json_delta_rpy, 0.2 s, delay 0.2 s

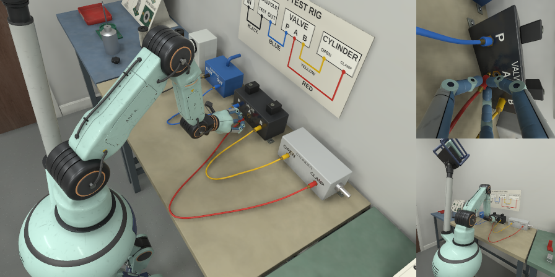R 573 192 41, 87 21 -44, 46 -65 60, 11, tips 0 -15 145, 9 5 144, -12 10 146. Base. Camera 45 -589 924, 31 61 -73, 90 -43 2

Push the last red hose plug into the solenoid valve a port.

{"arm": {"position": {"x": 0.1, "y": -0.6, "z": 1.5}, "rotation": {"roll": -2.0, "pitch": -0.2, "yaw": -2.6}, "grip": 0.00, "middle": {"middle_x": 1.1, "middle_y": 0.9, "middle_z": -0.3}}}
